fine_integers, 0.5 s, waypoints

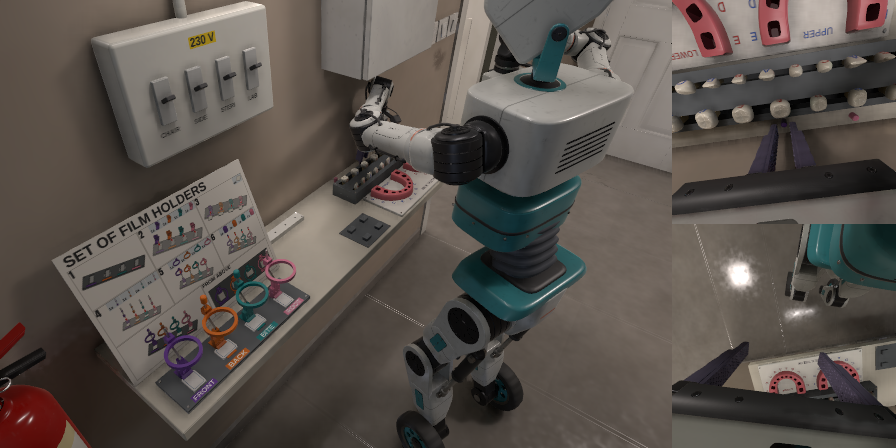R 289 -200 222, 0 0 -100, 0 100 0, 128. L 612 17 39, 20 7 -98, -32 95 0, 22. Base. Camera -410 842 795, 63 -45 -63, -57 -82 2
28939,-20018,22239,5,-31415,-8,12800,61223,1685,3913,-4819,28920,475,2187,0,0,0

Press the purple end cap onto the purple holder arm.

28939,-20017,22241,7,-31415,-8,12800,61071,1703,2319,-4818,28918,476,2188,-1,3,2
